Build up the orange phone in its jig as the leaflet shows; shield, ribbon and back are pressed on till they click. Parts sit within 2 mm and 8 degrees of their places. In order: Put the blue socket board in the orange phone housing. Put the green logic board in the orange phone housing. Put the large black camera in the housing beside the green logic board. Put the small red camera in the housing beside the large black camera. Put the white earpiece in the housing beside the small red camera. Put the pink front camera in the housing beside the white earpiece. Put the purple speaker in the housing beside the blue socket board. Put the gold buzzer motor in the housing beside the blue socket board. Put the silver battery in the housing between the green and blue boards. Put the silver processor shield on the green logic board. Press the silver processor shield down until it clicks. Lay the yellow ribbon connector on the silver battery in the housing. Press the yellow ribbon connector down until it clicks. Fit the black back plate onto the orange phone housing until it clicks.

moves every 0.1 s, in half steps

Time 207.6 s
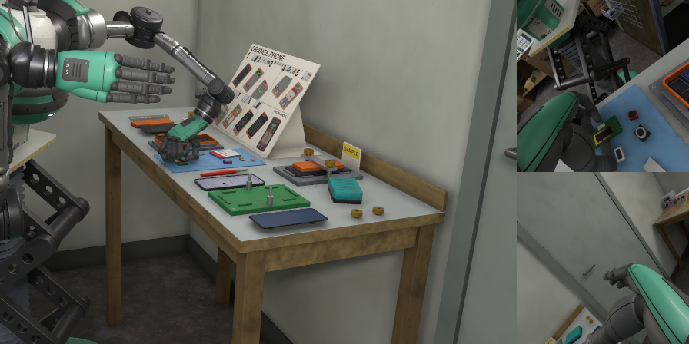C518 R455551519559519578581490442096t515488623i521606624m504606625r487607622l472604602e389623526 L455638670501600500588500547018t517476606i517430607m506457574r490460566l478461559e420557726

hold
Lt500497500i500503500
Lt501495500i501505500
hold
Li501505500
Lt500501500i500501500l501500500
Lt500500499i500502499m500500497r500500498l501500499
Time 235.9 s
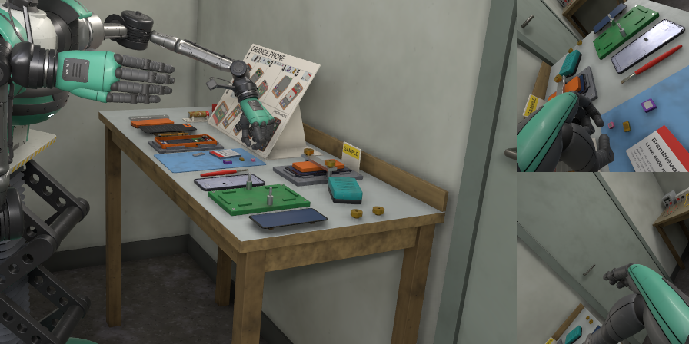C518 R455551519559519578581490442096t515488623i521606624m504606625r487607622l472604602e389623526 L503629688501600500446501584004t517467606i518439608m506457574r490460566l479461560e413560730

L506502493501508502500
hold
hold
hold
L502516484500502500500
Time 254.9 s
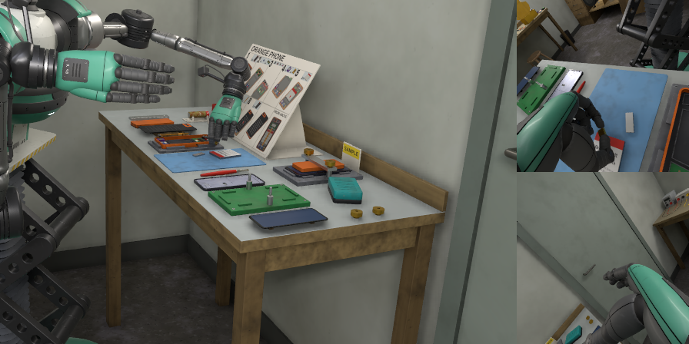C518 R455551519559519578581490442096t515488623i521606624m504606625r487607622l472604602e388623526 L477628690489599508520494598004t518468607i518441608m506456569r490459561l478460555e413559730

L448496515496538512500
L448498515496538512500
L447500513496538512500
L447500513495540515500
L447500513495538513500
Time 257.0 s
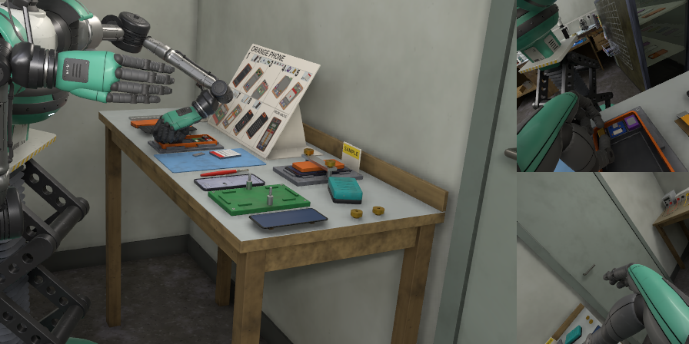C518 R455551519559519578581490442096t515488623i521606624m504606625r487607622l472604602e388623526 L442634700472595515586518548004t518468607i518441608m506456569r490459561l478460555e410562731

L504502498
L507500497
Lt500499500i500501500
Lt500501500i500499500
Lt500502500
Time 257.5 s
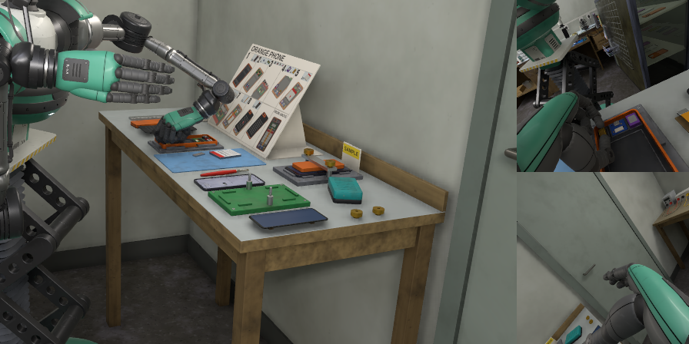C518 R455551519559519578581490442096t515488623i521606624m504606625r487607622l472604602e388623526 L443634699472595515586518548005t518468607i518441608m506456569r490459561l478460555e410562731

Lt500503500i500497500
Lt500503500i499495500m500500502r500500502l500500501
Lt500501500m500500504l500500502
Lm500500504r500501503
Lr500500502l500500502
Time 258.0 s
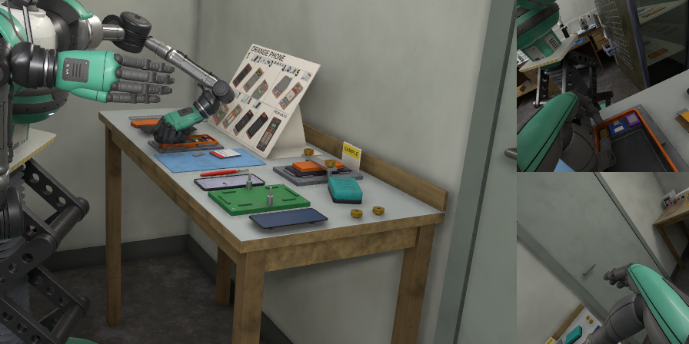C518 R455551519559519578581490442096t515488623i521606624m504606625r487607622l472604602e388623526 L443634699472595515586518548009t518470607i517435608m506457572r491459563l478460557e411562731

L500490500r500500502
L500482500499500498500m500500501l500501501
L498476501495500489500
L496476502490502480500m500500501l501501501
L494474502485502474500
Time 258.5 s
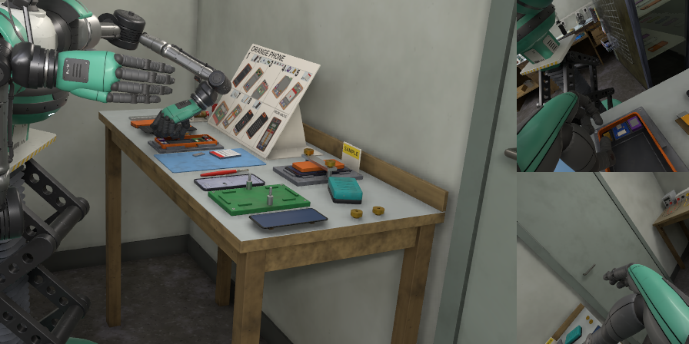C518 R455551519559519578581490442096t515488623i521606624m504606625r487607622l472604602e388623526 L443630699480597511588512547010t518470607i517435608m506457573r491459565l479461559e406560733

L494476502483504470500r500501501
L496476502485504469500
L496480502488502475500
L498486501492500486500
hold
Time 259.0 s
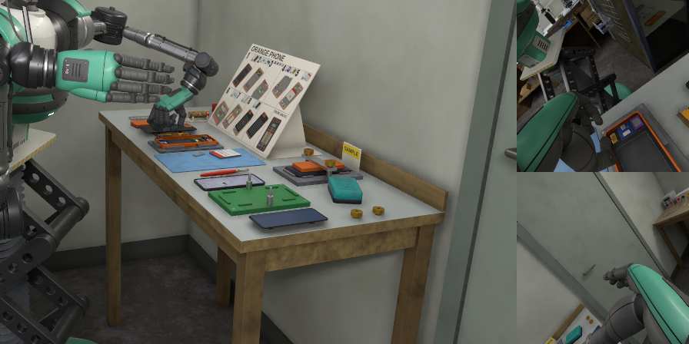C518 R455551519559519578581490442096t515488623i521606624m504606625r487607622l472604602e388623526 L442625700500600501590499544010t518470607i517435608m506457574r491460566l479461559e393559737

hold
L500500500500500500500
hold
Lt500501501i500499502m500500502
Lt500507508i499491510m499499512
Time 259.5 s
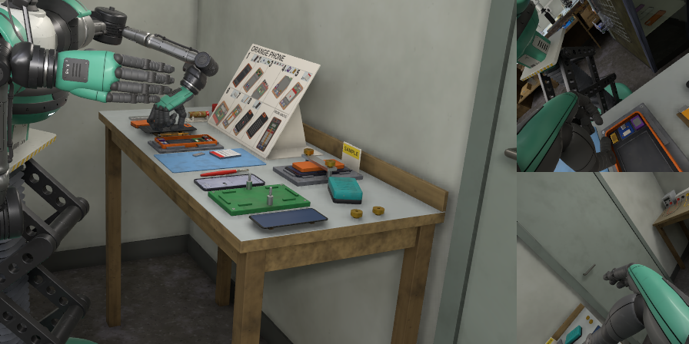C518 R455551519559519578581490442096t515488623i521606624m504606625r487607622l472604602e388623526 L442625699501600501590499544010t518471607i517435609m506457574r491460566l479461559e393559737

Lt500522517i501477517m499489532
Lt501533515i504466513m498461546
Lt499532507i503471504m500441537
Lt497519500i503485499m501455517
Lt497510498i504494499m502472502
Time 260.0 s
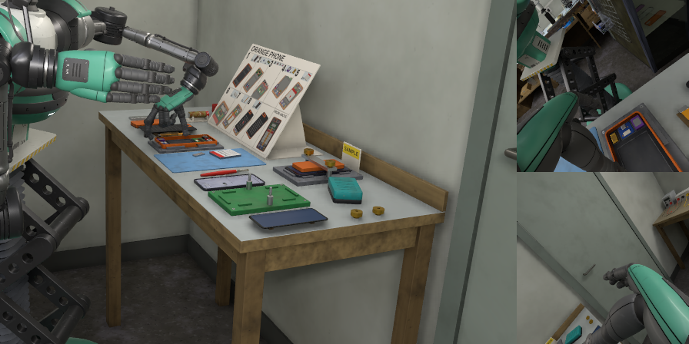C518 R455551519559519578581490442096t515488623i521606624m504606625r487607622l472604602e388623526 L442625700500600501590499545096t516509624i521395624m505402626r491460566l479461559e393559737

Lt498504499
hold
hold
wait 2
L506498500500488500500t500491502i500504501m500504500
L510494498500474500500t500486502i500510501m500510500
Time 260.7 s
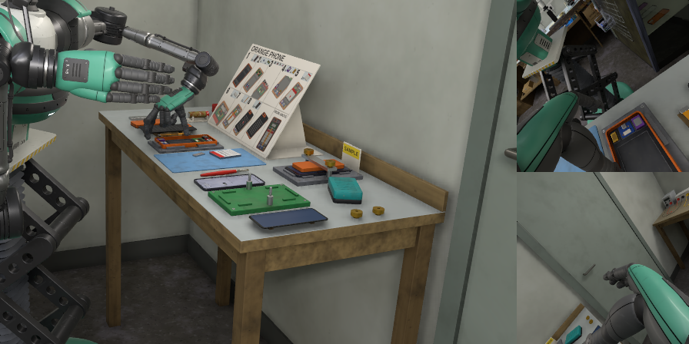C518 R455551519559519578581490442096t515488623i521606624m504606625r487607622l472604602e388623526 L443625699500600501587499549095t515508624i523399626m507396625r491460566l479461559e393559737

L514494498500464500500t500485501i500511500m500512500
L516496498499460498500t500489500i500508499m500512500
L517498499499460498500t500492499i500508499m500512500
L516498498500460500500i500505500m500505500
L518498497500460500500i500505500m500505500
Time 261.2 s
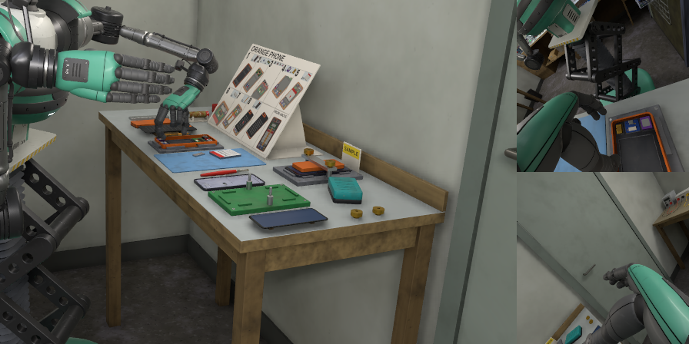C518 R455551519559519578581490442096t515488623i521606624m504606625r487607622l472604602e388623526 L447624699500600501569499573065t515492624i523412625m506413625r491460566l479461559e390559738

L518498497500460500500t500495500i500502500m500502500
L518498497499460498500t500489500i500505500m500505500r499500498l500500498
L516498498501460497500t500501500i500501500m500501500r499500500l500500501
L516500498502460499500l500500501
L518500497500460500500
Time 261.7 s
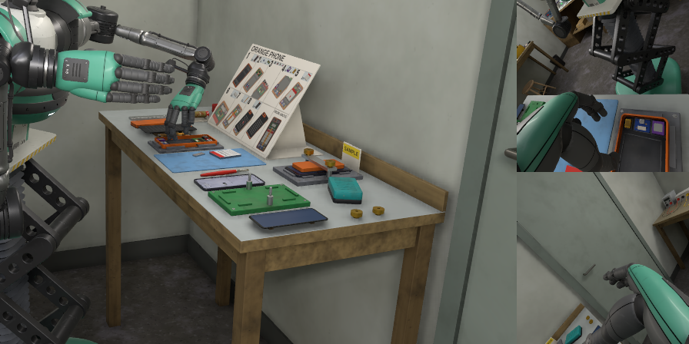C518 R455551519559519578581490442096t515488623i521606624m504606625r487607622l472604602e388623526 L451624698500600501539499592058t515489624i523416625m506416625r490460566l479461560e386559738

L519498499499460498500
L519498499499460498500e477504501
L516498498500460500500e478506500
L516500498500460500500e478506500
L518498497499460498500e478500500
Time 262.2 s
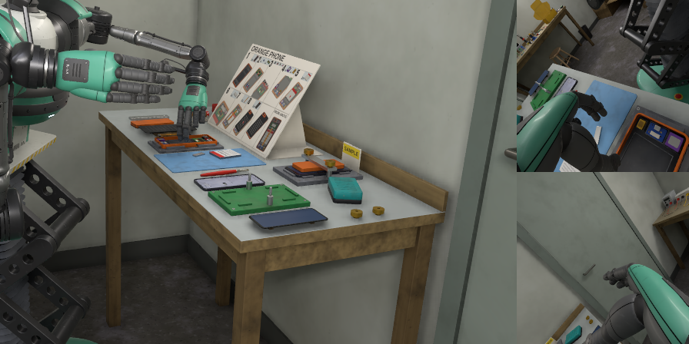C518 R455551519559519578581490442096t515488623i521606624m504606625r487607622l472604602e389623526 L456624698500600501502499600061t515491624i523415625m506415625r490460566l479461560e382560739

L518500497499460498500e478500498
L516500498500460500500e480502499
L516500498500460500500
L518498497501460497500
L518498497501460497500
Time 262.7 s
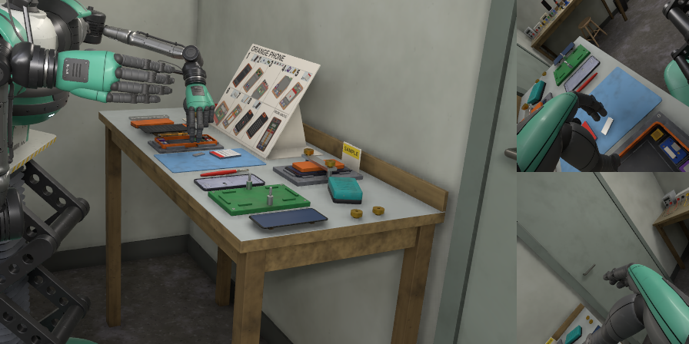C518 R455551519559519578581490442096t515488623i521606624m504606625r487607622l472604602e389623526 L461624697500600501467499594061t515491624i523415625m506415625r490460566l479461560e377560739

L518500497500460500500
L517500499500460500500
L517500499500460500500
L518500497499460498500
L518500497499460498500
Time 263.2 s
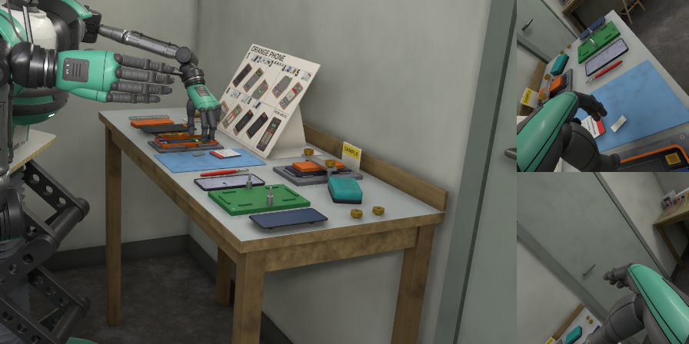C518 R455551519559519578581490442096t515488623i521606624m504606625r487607622l472604602e389623526 L465624696500600501439499580061t515491624i523415625m506415625r490460566l479461560e374559739

L516500498501460497500
L516500498502460499500
L517500495500460500500
L520500496500460500500
L518500497500460500500
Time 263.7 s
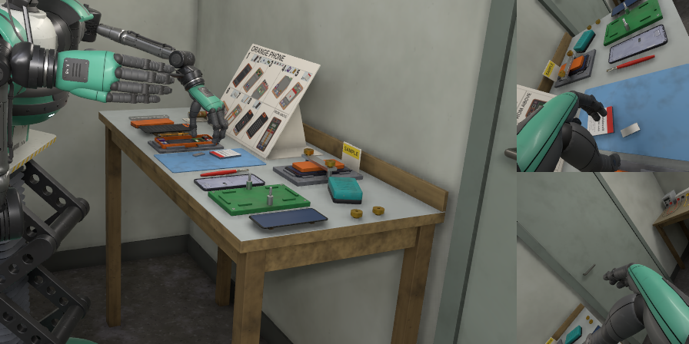C518 R455551519559519578581490442096t515488623i521606624m504606625r487607622l472604602e389623526 L470624696500600501414500551061t515491624i523415625m506415625r490460566l479461560e373558739

L516500498500460500500
L516500498499460498500
L518500497499460498500
L517500495500460500500
L518500497500460500500
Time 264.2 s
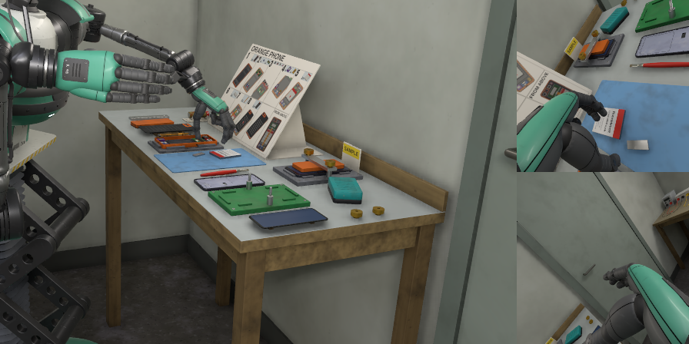C518 R455551519559519578581490442096t515488623i521606624m504606625r487607622l472604602e389623526 L474624695500600500402500519061t515491624i523415625m506415625r490460566l479461560e377558739

L518500497502460499500
L518502497500458500500
L518500497500458500500
L518502497500460500500
L518502497502460499500
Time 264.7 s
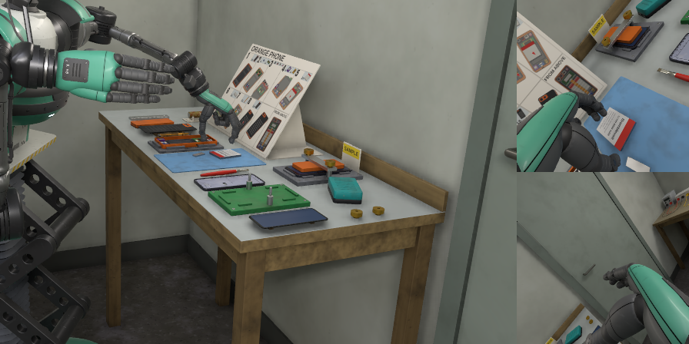C518 R455551519559519578581490442096t515488623i521606624m504606625r487607622l472604602e389623526 L479625694500600500401500484061t515491624i523415625m506415625r490460566l479461560e385559738

L516502498500460500500
L516502498500460500500
L518502497500460500500
L518502497502460499500e554498489
L516502498502462499500
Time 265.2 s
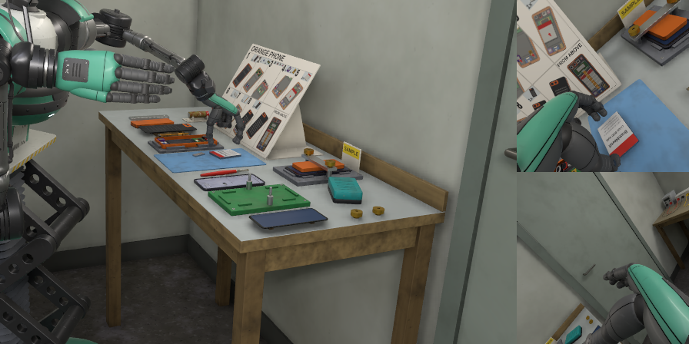C518 R455551519559519578581490442096t515488623i521606624m504606625r487607622l472604602e389623526 L483625694500600500413500451061t515491624i523415625m506415625r490460566l479461560e396560736

L514500498502466499500
L507504497500478500500
hold
hold
hold
L498518501498502501500
